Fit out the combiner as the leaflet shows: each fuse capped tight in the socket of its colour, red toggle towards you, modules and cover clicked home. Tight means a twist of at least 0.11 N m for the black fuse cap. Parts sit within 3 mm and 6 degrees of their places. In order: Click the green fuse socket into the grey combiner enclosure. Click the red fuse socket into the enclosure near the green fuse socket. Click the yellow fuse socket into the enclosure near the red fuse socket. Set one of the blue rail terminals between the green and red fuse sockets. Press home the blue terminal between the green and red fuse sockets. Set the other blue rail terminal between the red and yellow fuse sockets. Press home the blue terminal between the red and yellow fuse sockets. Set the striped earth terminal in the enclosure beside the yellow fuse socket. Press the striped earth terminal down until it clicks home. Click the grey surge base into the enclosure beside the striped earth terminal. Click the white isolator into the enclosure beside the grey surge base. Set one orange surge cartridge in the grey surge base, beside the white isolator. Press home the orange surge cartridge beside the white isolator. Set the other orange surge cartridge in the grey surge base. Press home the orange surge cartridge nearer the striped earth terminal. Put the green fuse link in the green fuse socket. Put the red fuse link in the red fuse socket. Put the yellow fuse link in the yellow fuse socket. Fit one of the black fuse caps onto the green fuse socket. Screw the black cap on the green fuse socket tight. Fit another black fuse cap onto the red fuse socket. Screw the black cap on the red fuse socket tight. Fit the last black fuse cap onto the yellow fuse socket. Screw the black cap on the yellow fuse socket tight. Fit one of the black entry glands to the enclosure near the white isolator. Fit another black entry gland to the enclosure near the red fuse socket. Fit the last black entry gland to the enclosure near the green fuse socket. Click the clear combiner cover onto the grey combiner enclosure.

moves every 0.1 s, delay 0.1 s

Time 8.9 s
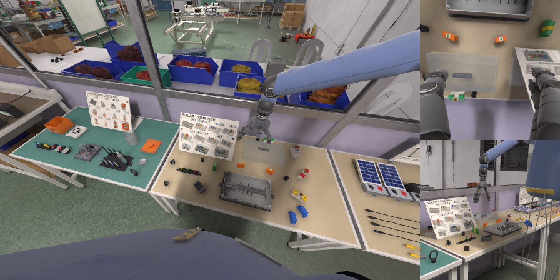C550 R570669388500600500403500523152t500408677i515590678m485590678e637520328

R514498492 B504517500
R514498492 B503516500
R513499491 B503516501
R514499491 B504516501
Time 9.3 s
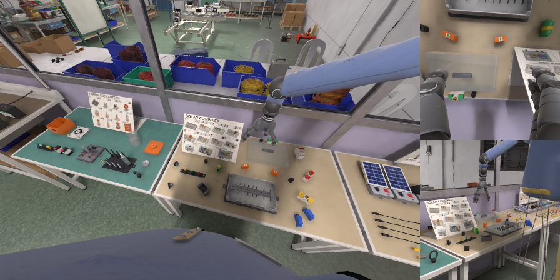C550 R577669385500600500403500523152t500408677i515590678m485590678e643520324

R513498492e509499492 B504516500
R512498493e507498493 B503515500
R512499492 B503515500
R512499492 B503515500
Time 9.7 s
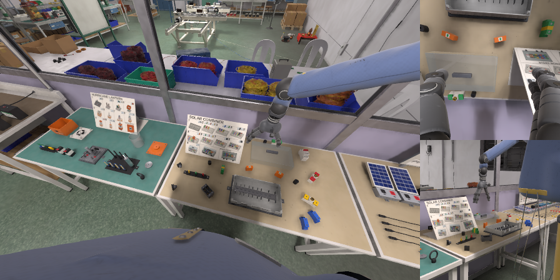C550 R583669382500600500403500523152t500408677i515590678m485590678e647519320

R512499492 B503515500
R512498493 B504514500
R511498493 B504514500
R511499494 B503513500
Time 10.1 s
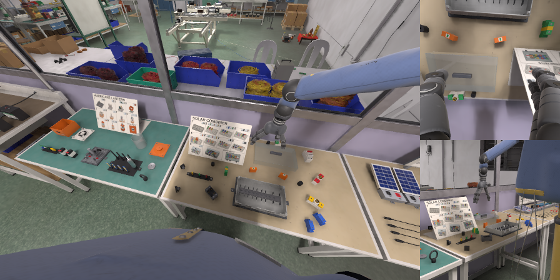C550 R589669379500600500403500523152t500408677i515590678m485590678e651519316

R511499494 B502513500
R510498493e506499494 B503512500
R509498493 B503512500
R509499494 B502512500
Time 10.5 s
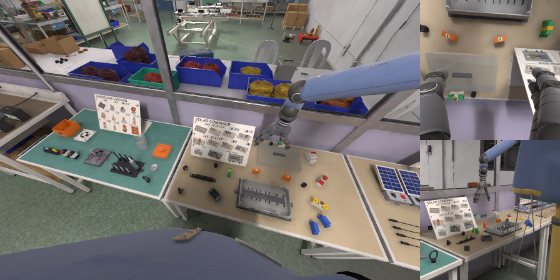C550 R594669377500600500403500523152t500408677i515590678m485590678e655518313

R508500494 B502511500
R507498495 B503510500
R508498495 B502510500
R508499495 B502509500
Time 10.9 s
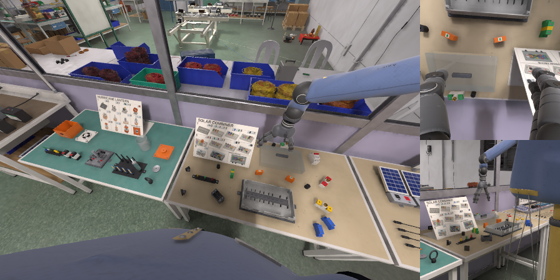C550 R598669375500600500403500523152t500408677i515590678m485590678e658518309

R506498495 B502508501
R506498496 B502508501
R505499496 B502508500
R504499496 B501507500
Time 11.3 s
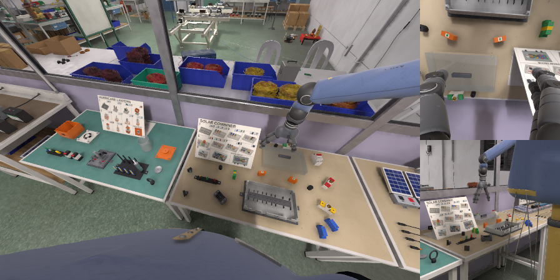C550 R601669373500600500403500523152t500408677i515590678m485590678e660519307

R504498497 B501506500
R504498496 B501505500
R504498497e501499498 B501505500
R503499497 B501504500
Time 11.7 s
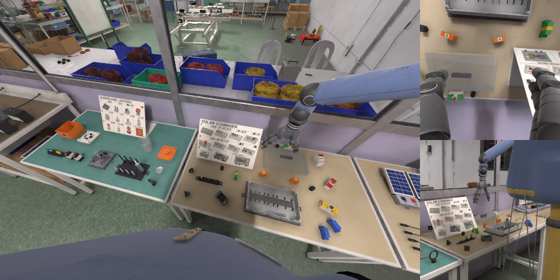C550 R603669372500600500403500523152t500408677i515590678m485590678e661518306

R501498498 B501503500
R501498498 B501503500
hold
R499499499 B500501500
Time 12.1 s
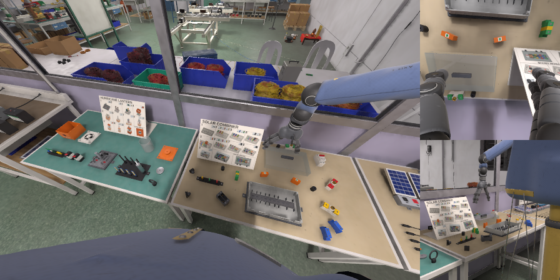C550 R604669371500600500403500523152t500408677i515590678m485590678e662518305

R499499499
hold
hold
R501494501t500506500i500494500m500494500e504504497
R505491504t500512500i500488500m500488500e508509494
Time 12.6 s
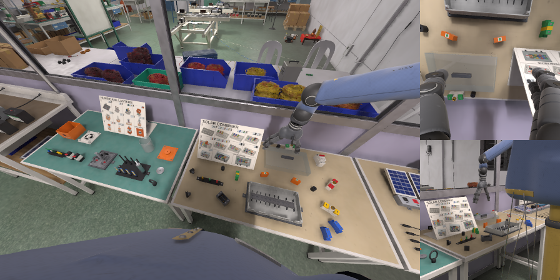C550 R605669372500600500403500523152t500408677i515590678m485590678e662518304

R515500512t500511500i500489500m500489500e514528493
R526513522500499500500t500510499i500490499m500490499e517547494
R534523526t500507499i500489499m500489499e512546498
R538525529500499500500t500506500i500489500m500489500e502532505
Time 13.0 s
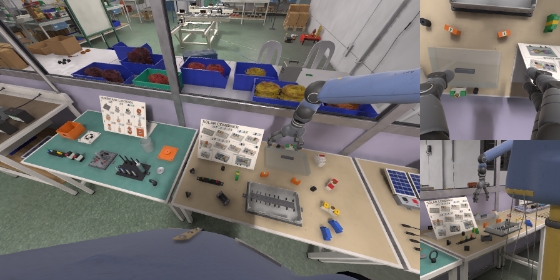C550 R614671379500600499403500522131t500422677i515575678m485575678e668533302

R538525531501498499500t500506500i500488500m500488500e495522511
R538526532t500507500i500494500m500494500e493519512
R539526532502498499500t500508500i500495500m500495500e491520514
R540526532t500508500i500497500m500497500e492533513
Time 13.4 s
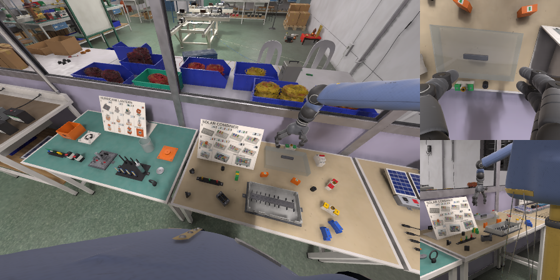C550 R631683393500600499402500520111t500431677i515564678m485564678e665541307

R541525532501498499500t500499500i500496500m500496500e490536515
R541527531t500510501i500487500m500487500e486537518
R536523530502499499500t500503500i500499500m500499500e486537517
R530521525502499499500t500509500i500496500m500495500e484533517
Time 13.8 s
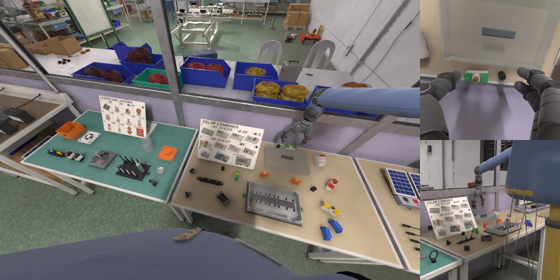C550 R648696407499600499402499518096t500437677i515556678m485556678e660556313

R522514517t500499499i500506500m500506500e485521516
R513507511i500504500m500504500
R506502505
hold
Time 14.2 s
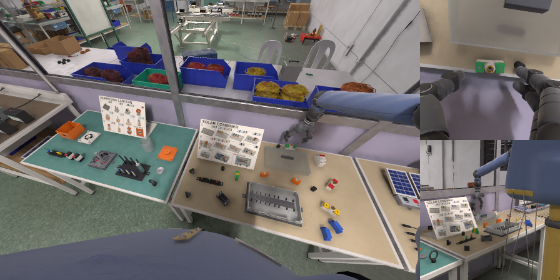C550 R657702414499600500401499517098t500439677i515560678m485559678e656561317

hold
hold
hold
hold
R498498499
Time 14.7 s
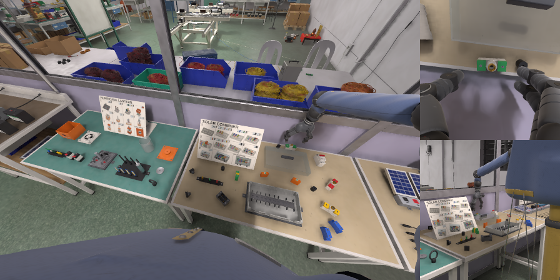C550 R657702414500600500401500517100t500438676i515560678m485560678e656561317

R497497499
hold
R498497499
hold
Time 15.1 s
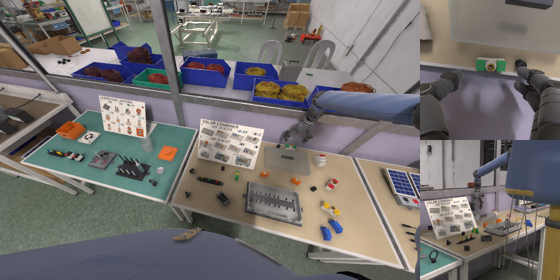C550 R657702414500600500401500517100t500438676i515560678m485560678e656561317

hold
R498503498500499500500
R498509497t500506500i500496500m500496500
R498517497i500495500m500495500
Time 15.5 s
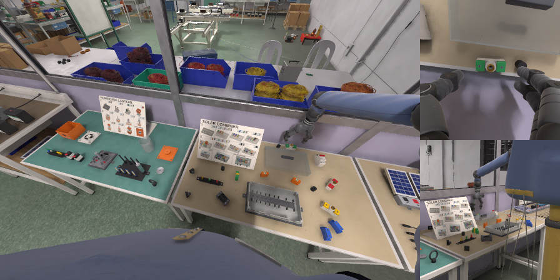C550 R657704414500600500401500516098t500439676i515560678m485560678e656562317

R498523498499499499500
R498524498i500498500m500498500
R498522498t500510500i500492500m500492500
R499516498501500500500t500498500i500499500m500499500
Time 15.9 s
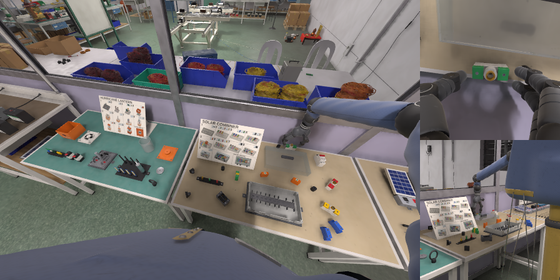C550 R656715413500600499401500515087t500446676i515555678m485555678e652570319

R499510499t500498500
R499504499
Rt500499500i500501500
R499498499
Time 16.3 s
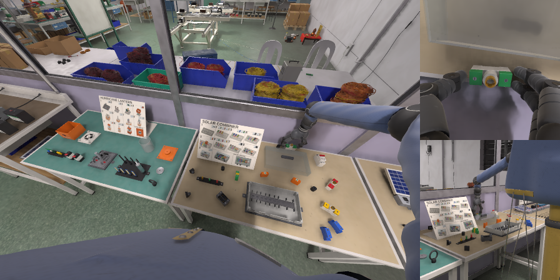C550 R656718413500600500401500515088t500444676i515554678m485554678e652572319

Rt500504500i500496500m500496500
Rt500512500i500488500m500488500
Rt500512500i500488500m500488500
Rt500506500i500494500m500494500
Rt500507499i500495499m500495499
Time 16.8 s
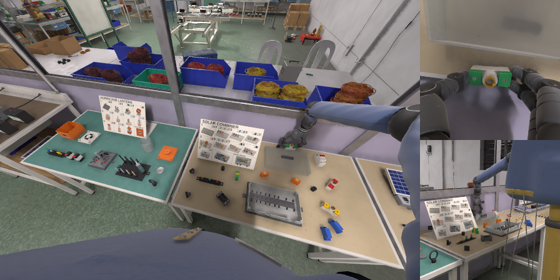C550 R656718413500600500401500515072t500452677i515546678m485546678e652572319

Rt500521496i500485498m500486498
Rt500534491i500475495m500476495
Rt500534491i500475495m500475495
Rt500536490i500470494m500471494
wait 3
R499491499
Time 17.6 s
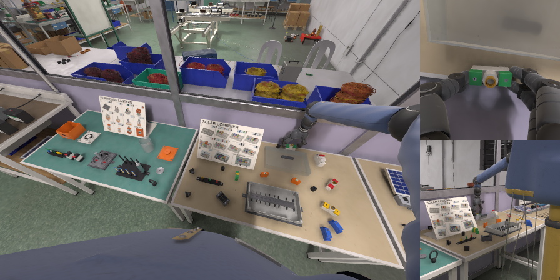C550 R656718413500600500401500515069t500454676i515546678m485546678e652572319

R498483499
R496469497e505483498
R492459492e510474494
R482458481499497500500
